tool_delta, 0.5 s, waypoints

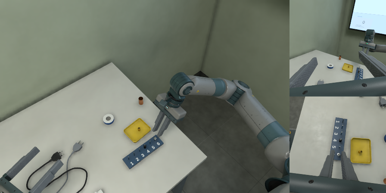R 32 876 472, -34 91 -26, -61 0 79, 20. L -355 727 297, 52 7 85, 82 -31 -47, 128. Camera 973, -2 80 60, 100 3 0

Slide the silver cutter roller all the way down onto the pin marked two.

R478506561500500500500 L500500500500500500500
